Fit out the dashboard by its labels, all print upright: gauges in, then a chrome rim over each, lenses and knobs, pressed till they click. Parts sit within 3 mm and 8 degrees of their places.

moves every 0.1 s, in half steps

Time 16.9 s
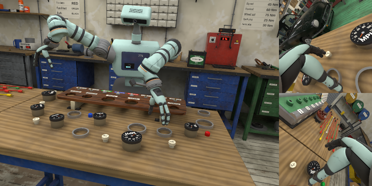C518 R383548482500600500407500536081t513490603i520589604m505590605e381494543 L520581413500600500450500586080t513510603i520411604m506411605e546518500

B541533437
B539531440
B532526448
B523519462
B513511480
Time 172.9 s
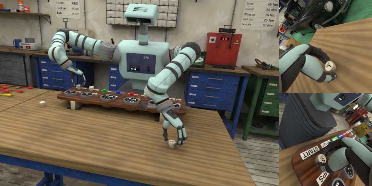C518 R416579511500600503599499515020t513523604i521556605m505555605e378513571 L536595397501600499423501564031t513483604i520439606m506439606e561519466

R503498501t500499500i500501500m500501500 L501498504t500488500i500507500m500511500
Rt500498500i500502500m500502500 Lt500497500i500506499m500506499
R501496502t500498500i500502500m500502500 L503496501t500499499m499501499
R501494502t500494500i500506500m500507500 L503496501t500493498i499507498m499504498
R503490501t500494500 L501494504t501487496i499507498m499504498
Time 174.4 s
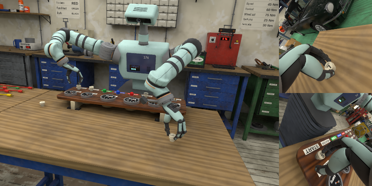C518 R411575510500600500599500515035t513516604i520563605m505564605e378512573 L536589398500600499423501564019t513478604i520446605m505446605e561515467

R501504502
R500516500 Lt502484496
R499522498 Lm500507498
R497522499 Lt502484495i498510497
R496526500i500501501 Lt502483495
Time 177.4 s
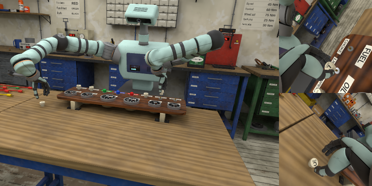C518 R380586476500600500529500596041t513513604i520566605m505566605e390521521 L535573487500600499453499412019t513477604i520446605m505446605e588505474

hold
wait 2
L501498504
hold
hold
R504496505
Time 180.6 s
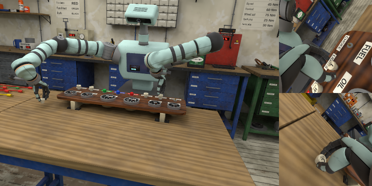C518 R380589476500600500529500596019t513524604i520556605m506556605e390524520 L532575484500600500456500410036t513485604i520437605m505437605e587507473

R501480502 L489498478
R501492502 L497498493
hold
hold
L503510503
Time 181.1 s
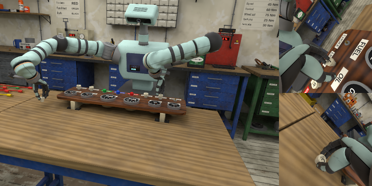C518 R380588476500600500529500596019t513524604i520556605m506555605e390522521 L531576482500600500456500410036t513485604i520437605m505437605e585507472

L503522501
L504522499
L504524499498500501500
L503524497
L502520495i499498501m500497501
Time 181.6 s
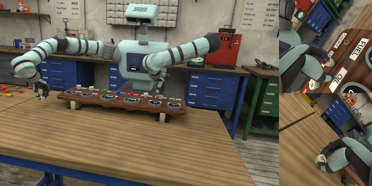C518 R379588477500600500529500596019t513524604i520556605m506555605e390523520 L531578482501600501456502410034t513485604i520438604m505438604e585509472

L501504497i499497502m500497502
L500486500m500497502
L501484504
hold
L502494506i500501499m500501499
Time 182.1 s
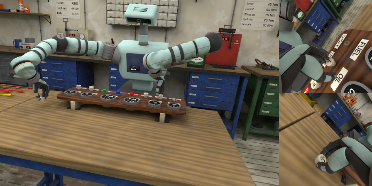C518 R380588476500600500529500596019t513524604i520556605m506555605e390522521 L531576482500600500456500410037t513485604i519435606m505435606e585508472

hold
R505492502 L503496501
R516472502501502502500 L511486496
R531448503501506502500 L523476489
R567440506502510499500 L550476474
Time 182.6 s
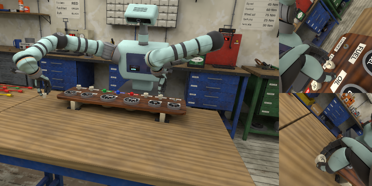C518 R384581476499600500532500595019t513524604i520556605m506555605e389519522 L535572480500600500456499410036t513485604i519436605m505436605e588506474

R598442509502514499500 L576482459e550480528
R618454510500516500500 L596488448e554482533
R628466510499518498500 L604490442e552488533
R633478510501520497500 L597494447e544492530
R630486509501520497500 L581498455
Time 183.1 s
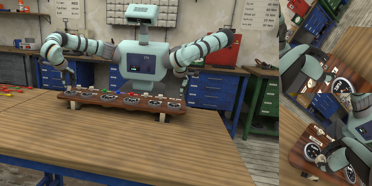C518 R418571478499600500546501589019t513524604i520556605m506555605e388517525 L560570466499600500456499410036t513485604i519436605m505436605e603502483

R630492509501520497500 L553500471
R631492511501520497500 L528500485
R631492511501520497500
R633494510501520497500 L503498501
R633494510499520496500
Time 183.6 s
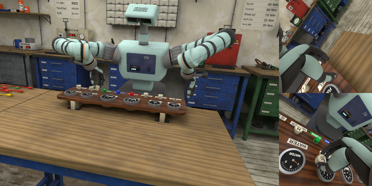C518 R453570481498600501562501579019t513524604i520556605m506555605e393524516 L565571462500600500456500410036t513485604i519436605m505436605e606502485

R633494510499520496500
R631496511501522497500
R631496511501520497500
R633498510499520496500
R633498510499520496500
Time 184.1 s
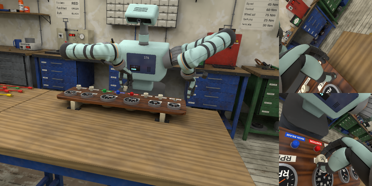C518 R489569483499600500575501566019t513524604i520556605m506555605e409530501 L566571462500600500456500410036t513485604i519436605m505436605e605502485

R631498511499520498500
R631500511499520498500
R631502511499520496500
R628502510499520496500
R615504509499518498500
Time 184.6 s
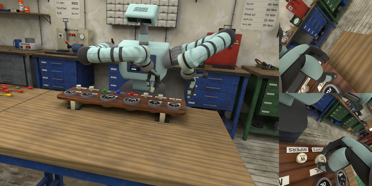C518 R525570485499600501586501551019t513524604i520556605m506555605e435533491 L566571462500600500456500410036t513485604i519436605m505436605e605502485

R595504508499516498500
R560504506499510496500
R528504506499504496500
R510502503
R503500501
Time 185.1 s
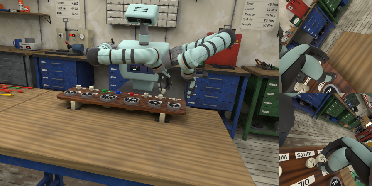C518 R536571486500600501589500546019t513524604i520556605m506555605e447534489 L566571462500600500456500410036t513485604i519436605m505436605e605502485

hold
hold
hold
hold
R494498502 L497496503
L494496502
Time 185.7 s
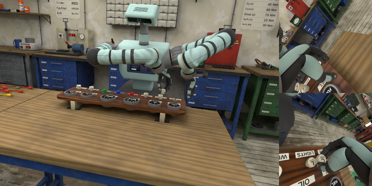C518 R536572486500600501589500546019t513524604i520556605m506555605e447534489 L566571462500600500456500410036t513485604i519436605m505436605e605502485

hold
R497496503
hold
hold
B500504500
B500515500
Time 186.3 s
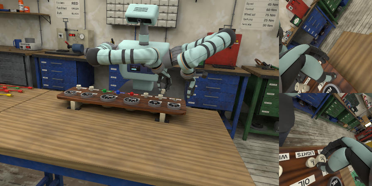C518 R536571486500600500589500546019t513524604i520556605m506555605e447534489 L566570462500600500456500410036t513485604i519436605m505436605e606502485

B501529500
B501538500
B500537500
L505500502 B500525500
hold
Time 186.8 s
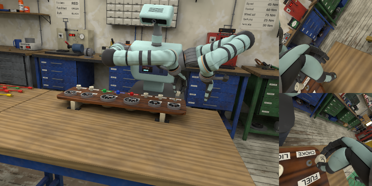C518 R556572482499600501589501546019t513524604i520556605m506555605e463534485 L585572458498600500456499410036t513485604i519436605m505436605e622502481

hold
hold
hold
hold
hold
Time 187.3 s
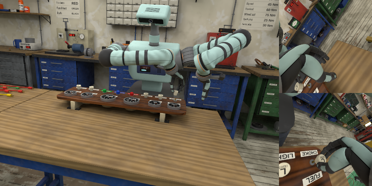C518 R553571482500600501589500546019t513524604i520556605m506555605e463534485 L582571459500600500456500410036t513485604i519436605m505436605e622502481

hold
hold
hold
hold
R502512506501496497500
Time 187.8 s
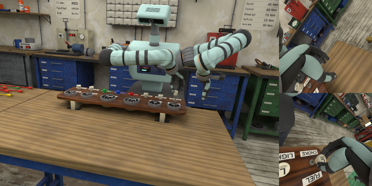C518 R553572482500600501589500546019t513524604i520556605m506555605e463534485 L582571459500600500456500410036t513485604i519436605m505436605e622502481

R503524507501494497500
R500522504
R497516503
R497516503
R499516503
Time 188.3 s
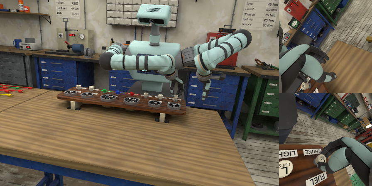C518 R553578483501600501588499548019t513524604i520556605m506555605e463538485 L582571459500600500456500410036t513485604i519436605m505436605e622502481

R499510503
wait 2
Rt500511497i499494499m499494498
R499496503t500504499i500498499m500498499
Rt500499500i500501500m500501500
Rt500499500i500501500
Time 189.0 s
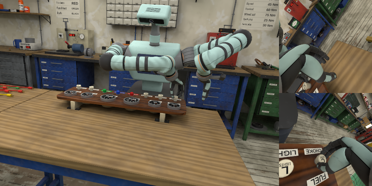C518 R553579483501600501588499548021t512523604i520556605m505556605e463539485 L582571459500600500456500410036t513485604i519436605m505436605e622502481

Rt500498500i500502500m500502500
R497496503t500498500i500502500m500502500
R497494503t500494500i500506500m500507500
R498492501m500506500
R498482501
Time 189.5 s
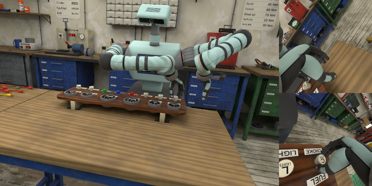C518 R553578483501600501588499548032t512518604i520562605m506562605e463538485 L582571459500600500456500410036t513485604i519436605m505436605e622502481

R494474500
R480482493t500498500
R471492486498500501500
R477496490
hold
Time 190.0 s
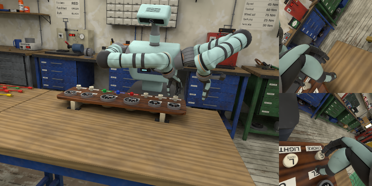C518 R549575480501600501588499548036t512515604i520563605m506564605e459536486 L582571459500600500456500410036t513485604i519436605m505436605e622502481

hold
hold
hold
R518498514498500501500t500498501i500503500m500502500
R537500524
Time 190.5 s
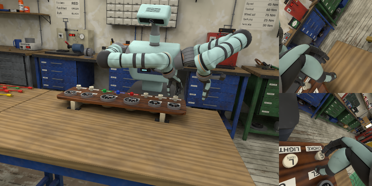C518 R550575481500600500588500548037t512514604i520564605m506564605e461536485 L582571459500600500456500410036t513485604i519436605m505436605e622502481

R528508517499500503500
R509518507
R499516503
R497510503
R497504503
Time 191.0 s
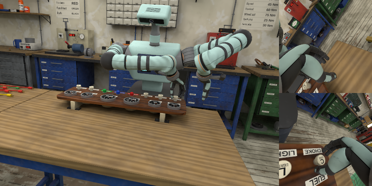C518 R554579483499600500588501548041t512513605i520566605m506566605e465538485 L582571459500600500456500410036t513485604i519436605m505436605e622502481

hold
hold
hold
R498496501499500498500t501504500i500497500m500497500
R496494501t501510500i500492500m500491500
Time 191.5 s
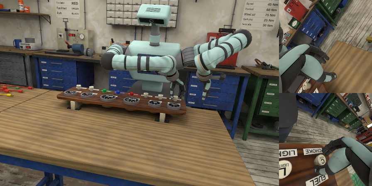C518 R554579483500600500588500548040t512513605i520566605m506565605e464538485 L582571459500600500456500410036t513485604i519436605m505436605e622502481

R497496503t500513500i500488500m500488500
R499498503t500506499i500493500m500494500
Rt500506498i499497499m500498499
Rt501511497i499497499m500497498
R499496503500508500500t502518495i499494498m499494497
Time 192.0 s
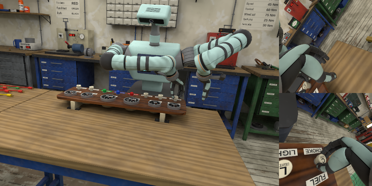C518 R554579483500600500588500548021t513523604i520557605m506556605e464538485 L582571459500600500456500410036t513485604i519436605m505436605e622502481

R499498503500516500500i499493498
R500498504499512498500t501517495i499492498m500493498
Ri499492498
Rm500494498
hold
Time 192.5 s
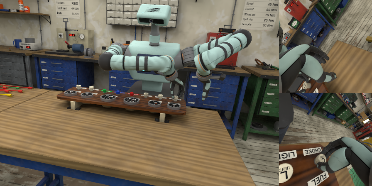C518 R554579483500600499591500541019t512524604i520556605m506555604e462538485 L582571459500600500456500410036t513485604i519436605m505436605e622502481

Rt501513496i499495498m500496498
Rt500504499i500498500m500499500
R501496502t500499500i500501500m500501500
Rt500499500i500502500m500501500
R499498503t500499500i500502500m500502500
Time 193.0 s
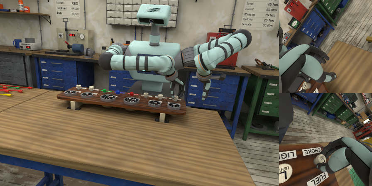C518 R554579483500600499591500541023t512521605i520557605m505556605e463538485 L582571459500600500456500410036t513485604i519436605m505436605e622502481

Rt500499500i500503500m500503500
R499496503t500494500i500506500m500506500
R499494503t501493499i500505500m500506500
R497490503t501494500
R496480501t501498500m500503501
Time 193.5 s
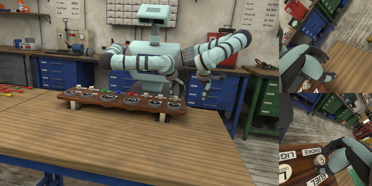C518 R554579483500600500591500541035t513515604i520563605m505562605e463538485 L582571459500600500456500410036t513485604i519436605m505436605e622502481

R491474499
R478480494t500501500
R466492490503500501500
R474496493
hold
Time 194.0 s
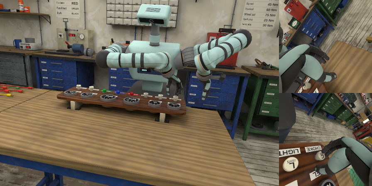C518 R549575481500600501591500541036t513515604i520563605m505564605e458536486 L582571459500600500456500410036t513485604i519436605m505436605e622502481

R498498501
hold
R499500503
R501510502
R500520500498500501500
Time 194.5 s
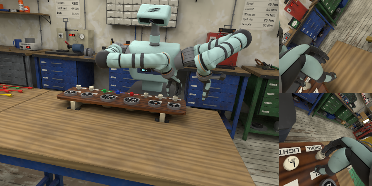C518 R549577480500600501591500541036t513515604i520563605m505564605e458537486 L582571459500600500456500410036t513485604i519436605m505436605e622502481

R499520498
R499524498i500501501
R499524496
R499520496
R497502499m500502502
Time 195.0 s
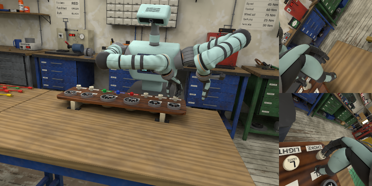C518 R549577481502600501591498541034t513515604i520562604m506562604e459538486 L582571459500600499456499410036t513485604i519436605m505436605e622502481

R496486501i499503502
R499484503m500502501
Rm500501500
R498492507i500499499m500500499
Rm500499499
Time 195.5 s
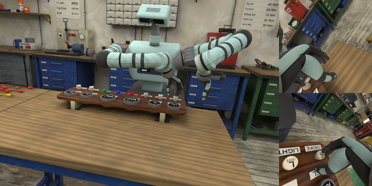C518 R549575480500600500591500541037t513515604i519565606m506565606e459536486 L582571459500600500456500410036t513485604i519436605m505436605e622502481

hold
hold
R498498501
hold
hold
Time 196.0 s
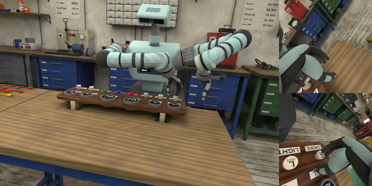C518 R549575480500600500591500541036t513515604i520564605m506564605e459536486 L582571459500600500456500410036t513485604i519436605m505436605e622502481

R489474500t500497500i500503500m500503500 L499460503t500503500i501497500m500497500
R473452498t500491500i500509500m500509500 L499424503t500509500i501491500m500491500
R442446495499500498500t500486500i500514500m500514500 L498414505t500514500i500486500m500486500
R412448489t500488500 L498416505
R390450483 L496434501
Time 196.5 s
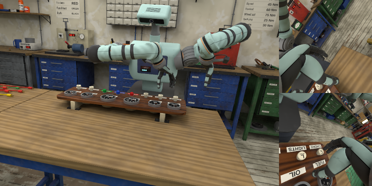C518 R534563478501600499591500541062t513503604i520577605m506577605e448530488 L582552459499600499456499410062t512498604i520423605m505423605e622494486

R378454479 L496456501i500498500
R374458480 L499478503
R377460482
R388462483
R407466487
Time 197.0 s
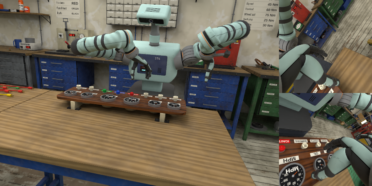C518 R502553472501600499591499541065t513501604i520578605m506578605e424524499 L582548459500600500456500410065t513500604i520422605m505422605e621492487

R439466492
R469470497
R489482500
R498492501
hold
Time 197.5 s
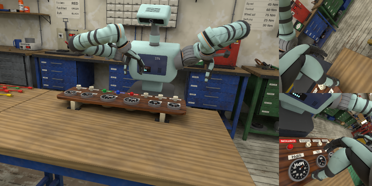C518 R496548471500600500591500541065t513501604i520578605m506578605e420521503 L582548459500600500456500410065t513500604i520422605m505422605e621492487

hold
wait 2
L501496502
R501498504
L501498502
hold
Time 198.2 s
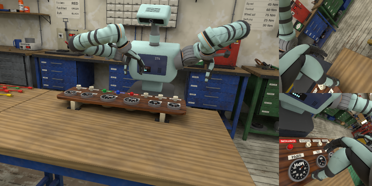C518 R496548471500600500591500541065t513501604i520578605m506578605e420521503 L582548459500600500456500410065t513500604i520422605m505422605e621492487

hold
hold
hold
hold
hold
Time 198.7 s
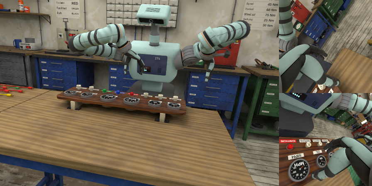C518 R496548471500600500591500541065t513501604i520578605m506578605e420521503 L582548459500600500456500410065t512500604i520422605m505422605e621492487

done
